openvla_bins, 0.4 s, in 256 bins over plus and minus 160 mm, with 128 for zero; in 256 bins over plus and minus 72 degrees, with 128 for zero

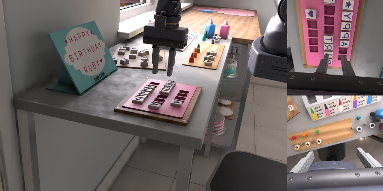R 323 -453 1259, -6 92 39, 48 -32 82, 110. L 52 -70 841, -6 92 39, -94 -19 29, 31. Camera 322, 6 -92 -39

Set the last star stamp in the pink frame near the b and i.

128 128 128 128 128 128 255 117 95 189 127 133 130 71
